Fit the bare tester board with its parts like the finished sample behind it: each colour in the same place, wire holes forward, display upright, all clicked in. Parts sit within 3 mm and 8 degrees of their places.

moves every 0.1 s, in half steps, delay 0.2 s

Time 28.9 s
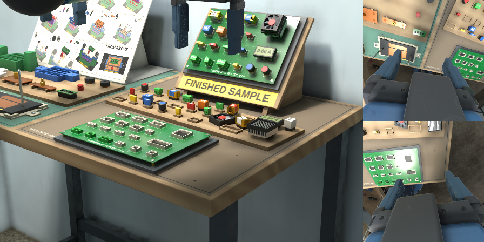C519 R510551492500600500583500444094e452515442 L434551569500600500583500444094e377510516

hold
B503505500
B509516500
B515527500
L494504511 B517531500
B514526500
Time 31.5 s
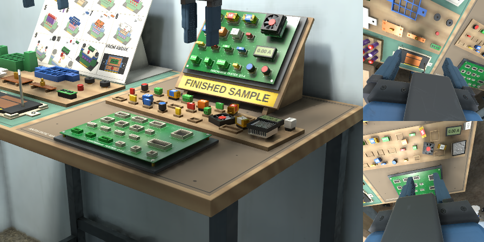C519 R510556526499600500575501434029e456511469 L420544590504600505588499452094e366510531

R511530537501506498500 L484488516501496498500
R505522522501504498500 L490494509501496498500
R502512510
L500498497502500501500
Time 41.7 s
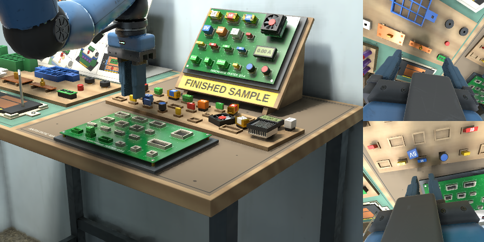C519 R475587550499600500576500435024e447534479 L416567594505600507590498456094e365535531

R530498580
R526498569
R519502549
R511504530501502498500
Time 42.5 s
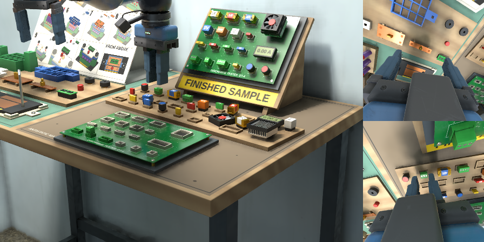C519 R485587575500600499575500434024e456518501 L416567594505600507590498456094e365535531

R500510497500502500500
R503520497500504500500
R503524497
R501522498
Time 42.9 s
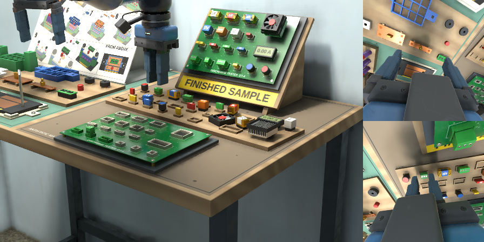C519 R485590574500600499574500433024e456518501 L416567594505600507590498456094e365535531

R500514500
hold
hold
R498498499500500500476
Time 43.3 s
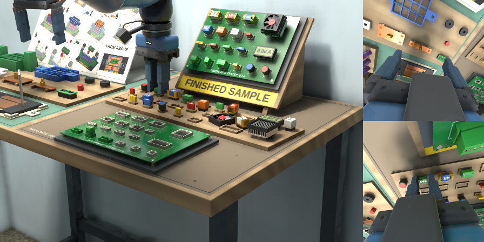C519 R485593574500600499574500432024e456518502 L416567594505600507590498456094e365535531

hold
R500500500
hold
hold
hold
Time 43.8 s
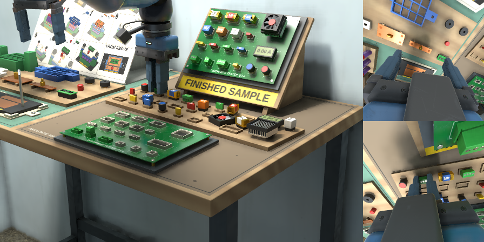C519 R485593574500600499574500432016e456518502 L416567594505600507590498456094e365535531

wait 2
R500480500
R498464496
R492466485
R483474468
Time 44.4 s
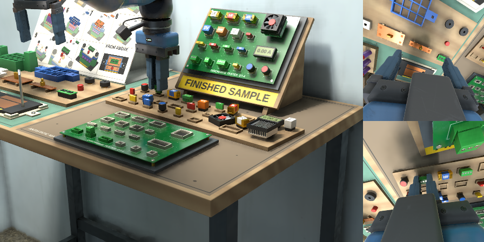C519 R485589574500600500574500432016e456519501 L416567594505600507590498456094e365535531

R471486444
R459496424500498500500
R451500412
R449502408500498500500
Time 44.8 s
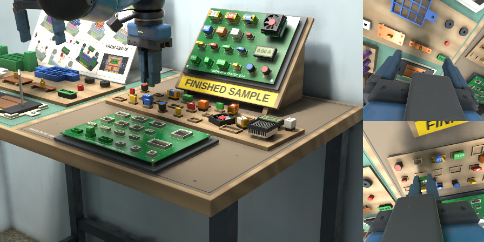C519 R479585563500600500574500433016e450529488 L416567594505600507590498456094e365535531

R450502407499496502500
R449502405
R449502405499498502500
R449502405499496502500
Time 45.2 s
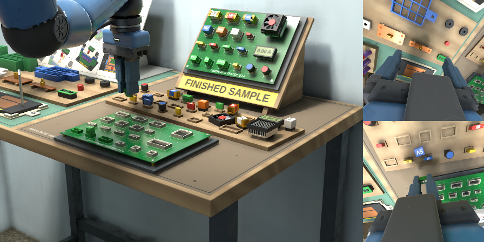C519 R466586540500600500576501435016e441538468 L416567594505600507590498456094e365535531

R450500407
R449500408498498499500
R452502414498498499500
R459504424499498502500
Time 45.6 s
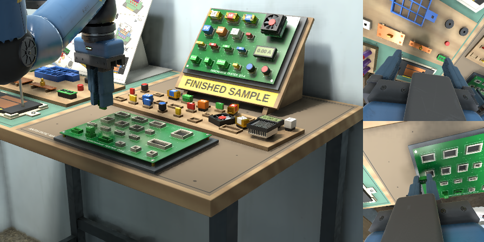C519 R455585519500600500577500436016e434541446 L416567594505600507590498456094e365535531

R471508447499498502500
R483514468
R492512485
hold
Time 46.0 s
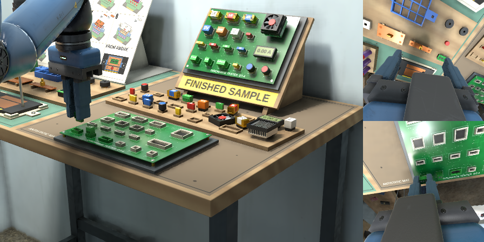C519 R449588509500600500578500437016e430540433 L416566594505600507590498456094e365535531

R500500500
hold
hold
R500504500
R500510500
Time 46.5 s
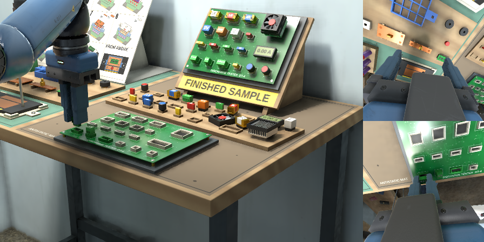C519 R449588509500600500578500437016e430540432 L416567594505600507590498456094e365535531

R500518500
R498520499
R500512500
R500506500
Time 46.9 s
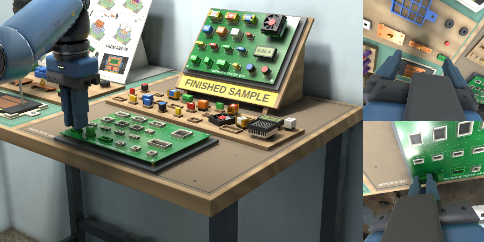C519 R449591509500600500578500437016e430540432 L416566594505600507590498456094e365535531

hold
hold
R500502500
R500498500
hold
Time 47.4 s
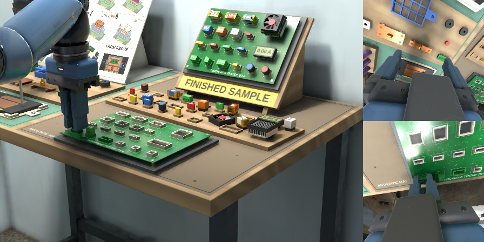C519 R449591509500600500578500437016e430540432 L416567594505600507590498456094e365535531

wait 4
R500498500500500500515
R500498500500500500508
hold
hold
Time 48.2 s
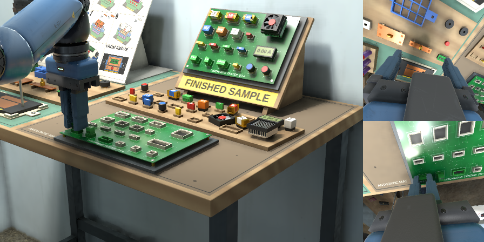C519 R449591509499600499578500437016e430540432 L416567594505600507590498456094e365535531

hold
hold
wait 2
R500484500
R502470501500500500505
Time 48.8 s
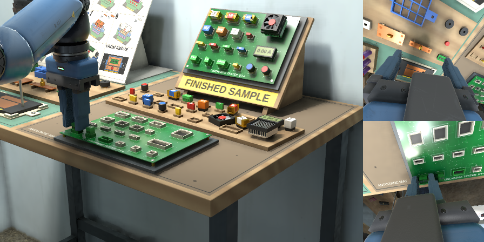C519 R449591509499600499578500437024e430540432 L416567594505600507590498456094e365535531

R512478510
R525492523
R544498541500502500500
R561500558
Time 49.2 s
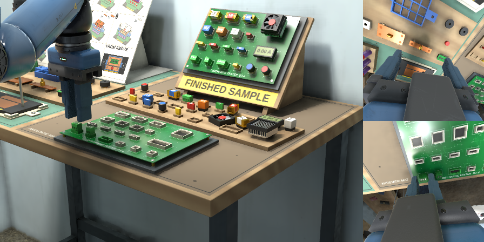C519 R453586512499600500578500437029e431541436 L416566594505600507590498456094e365535531

R570500566500502500500
R573500569
R575500570501504498500
R575498570
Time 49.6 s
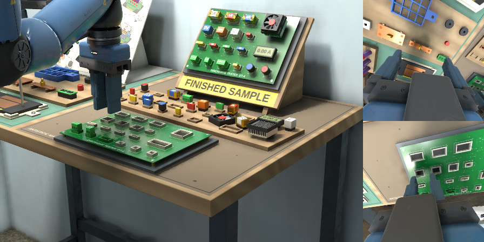C519 R469587527499600500577501436029e437541453 L416567594505600507590498456094e365535531

R573498571500502500500
R573498571500502500500
R575498570501504498500
R573498569
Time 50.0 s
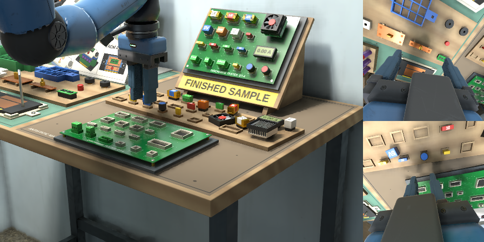C519 R485587543499600499575501434029e447536471 L416567594505600507590498456094e365535531

R567498563501502498500
R559498557
R544502541501502498500
R525506526
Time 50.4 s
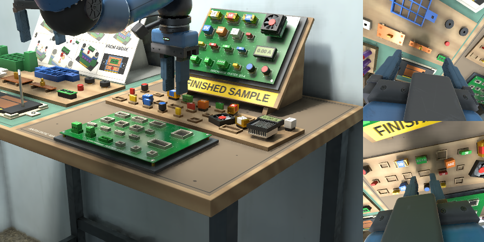C519 R500587557499600500574501433029e458527487 L416567594505600507590498456094e365535531

R511504512
hold
hold
hold
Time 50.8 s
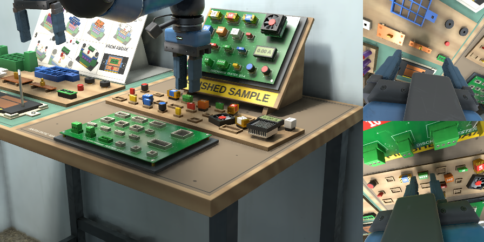C519 R502588559499600500574500432029e461524491 L416567594505600507590498456094e365535531

R498514499
R498526499
R499526502
R499518502
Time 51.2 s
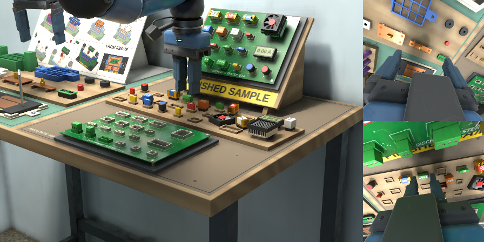C519 R502591559499600500574500432029e461524491 L416567594505600507590498456094e365535531

R498508499
hold
hold
R500500500500500500471
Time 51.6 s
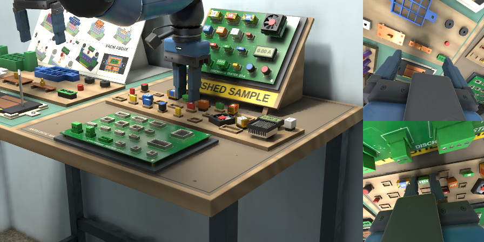C519 R502593559499600500574500432029e461524491 L416567594505600507590498456094e365535531

hold
hold
hold
hold
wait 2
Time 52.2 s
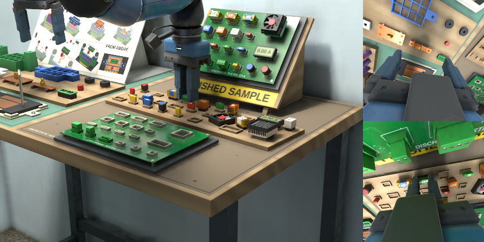C519 R502593559499600500574500432021e461524491 L416567594505600507590498456094e365535531

hold
R500480500
R500464497
R492466485
R482478469
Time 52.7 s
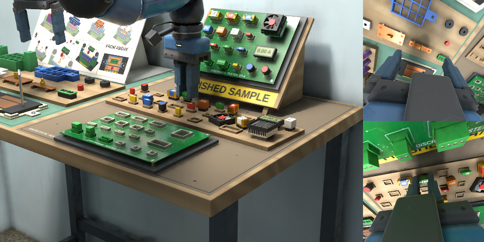C519 R502589559500600500574500432021e461525490 L416567594505600507590498456094e365535531

R468490448500498500500
R458498429
R450500417499498502500
R448500413499496502500
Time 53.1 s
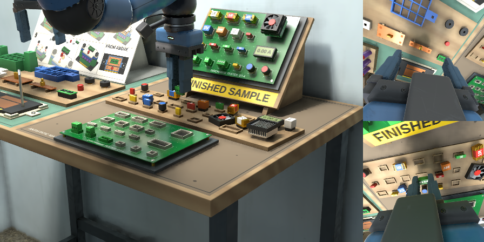C519 R494586546500600501574501433021e454532479 L416567594505600507590498456094e365535531

R446502411
R446502411
R446502411497498500500
R446502411
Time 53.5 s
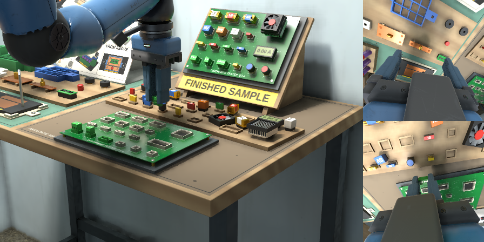C519 R484586528500600501575501434021e443539461 L416567594505600507590498456094e365535531

R446500411500496500500
R448500413
R451500421499498502500
R457502430
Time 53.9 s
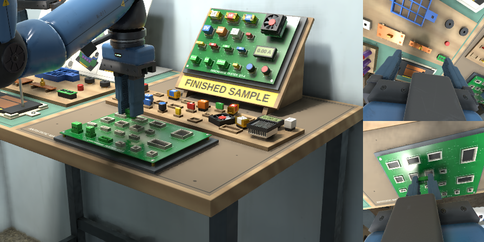C519 R470586507500600500577500436021e431541441 L416567594505600507590498456094e365535531

R468506448
R482510469500498500500
R492508485
hold
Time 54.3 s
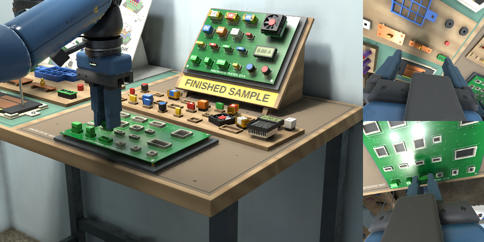C519 R464587497499600500578501437021e424539429 L416566594505600507590498456094e365535531

hold
hold
R500506500
R500514500
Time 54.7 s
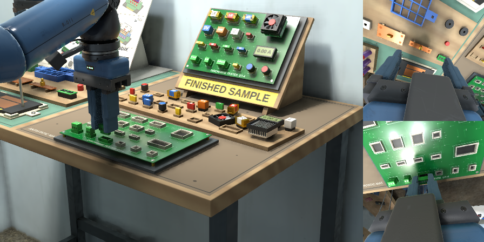C519 R464588497499600500578501437021e424539429 L416567594505600507590498456094e365535531

R500518500
R500518500
R500512500
hold
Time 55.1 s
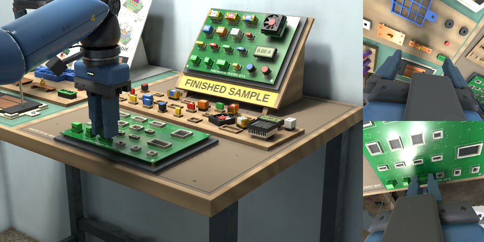C519 R464591497499600500578501437021e423539429 L416566594505600507590498456094e365535531

hold
hold
R500502500
R500498500
hold
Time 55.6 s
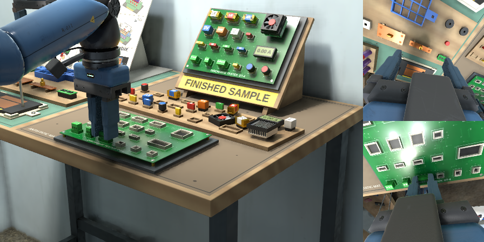C519 R464591497499600500578500437021e423539428 L416567594505600507590498456094e365535531

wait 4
R500498500500502500515
R500498500500502500508
hold
hold
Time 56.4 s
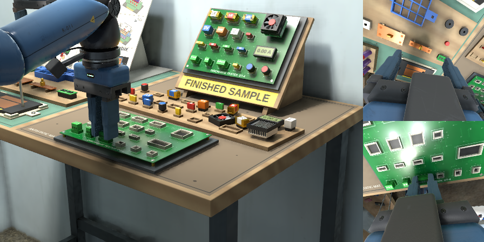C519 R464591497499600500577500437021e423539428 L416567594505600507590498456094e365535531

R500500500
hold
hold
hold
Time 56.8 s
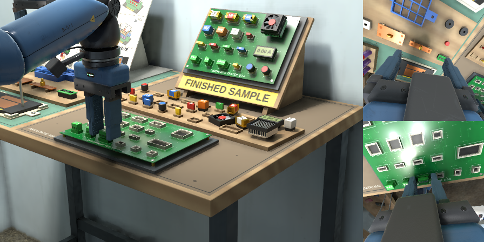C519 R464591497499600500577500436029e423539428 L416567594505600507590498456094e365535531

hold
hold
R500500500500500500471
hold
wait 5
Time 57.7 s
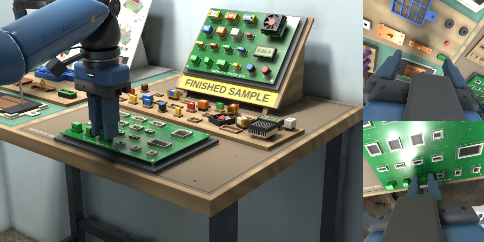C519 R464591497499600500577500436021e423539429 L416567594505600507590498456094e365535531

hold
R500504500
R500508500
hold
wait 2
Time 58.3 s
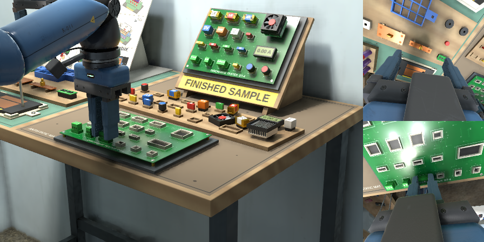C519 R464591497500600500577500436021e424539429 L416566594506600507590498456094e365535531

R500502500
R500498500
hold
hold
hold
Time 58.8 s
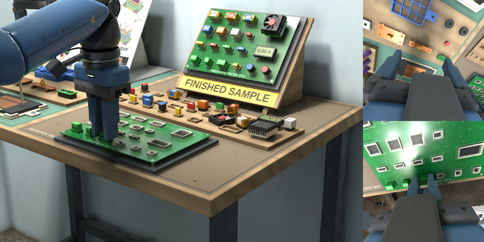C519 R464591497499600500577500436021e423539428 L416567594505600507590498456094e365535531

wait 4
R500496500
hold
hold
R500496500500500500515
R500496500500500500508
hold
hold
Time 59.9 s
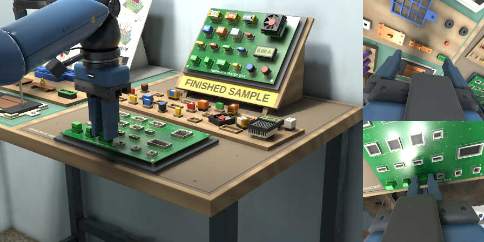C519 R464591497499600500577500436021e424539429 L416567594505600507590498456094e365535531

hold
hold
hold
hold
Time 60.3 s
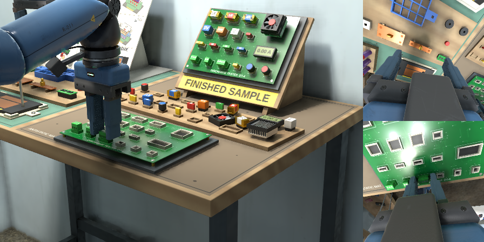C519 R464591497499600500577500436029e424539429 L416567594505600507590498456094e365535531

hold
hold
R498500499
hold
R500500500
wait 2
R500484500
R502470501500500500490
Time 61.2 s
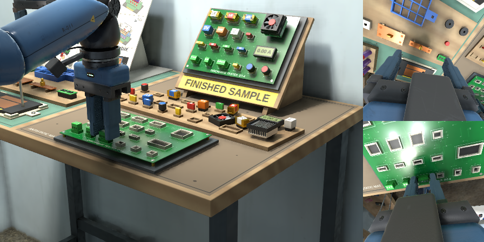C519 R464591497499600500577500436029e423539428 L416567594505600507590498456094e365535531

R510478513
R521492528
R540498549
R556500567500498500500
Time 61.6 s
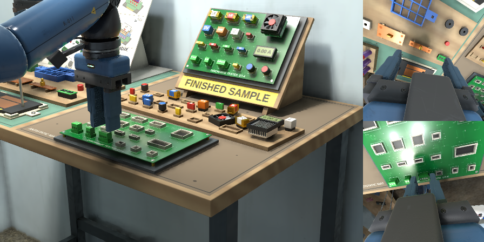C519 R466587500499600500577500436020e426540432 L416566594505600507590498456094e365535531

R563500578
R566500581
R567498582
R566498581
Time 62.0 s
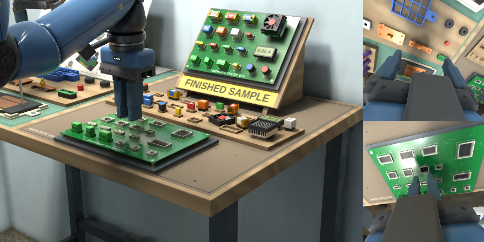C519 R478587514499600500578501437019e437541450 L416567594505600507590498456094e365535531

R561498574
R554498566
R538502548
R524504528
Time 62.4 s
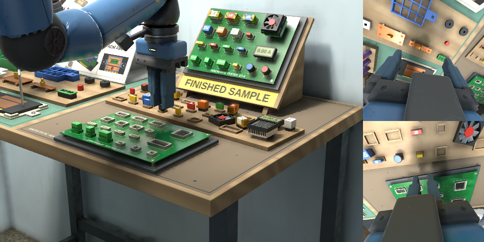C519 R492587531499600500578501437019e449537468 L416567594505600507590498456094e365535531

R511502512
R503500503
hold
hold
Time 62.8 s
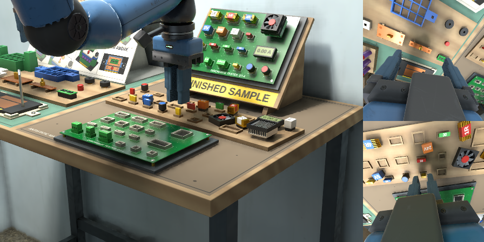C519 R497588537499600500578500437019e452535471 L416567594505600507590498456094e365535531

R498514499500506500500
R497526497500512500500
R498526499
R498518499500504500500
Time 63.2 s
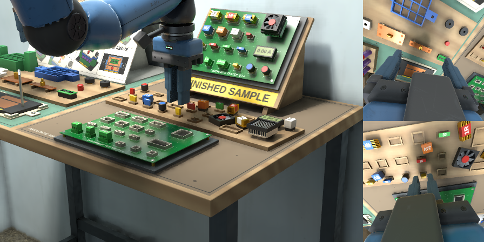C519 R497590536499600500576500435019e452536471 L416567594505600507590498456094e365535531

R500508500
hold
R500500500
R500500500500500500481
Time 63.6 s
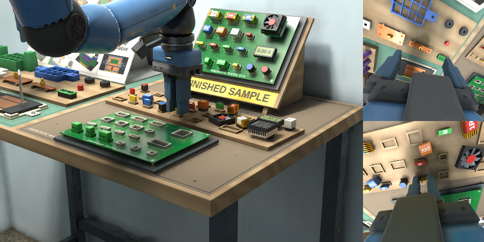C519 R497593536499600500574500432019e452536471 L416567594505600507590498456094e365535531

hold
hold
hold
hold
hold
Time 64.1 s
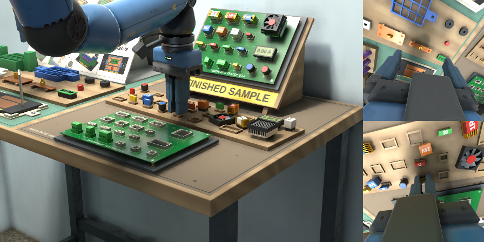C519 R497593536499600500574500432011e452536471 L416567594505600507590498456094e365535531

R498480499
R498464496
R493470486500498500500
R485484474
R475494455
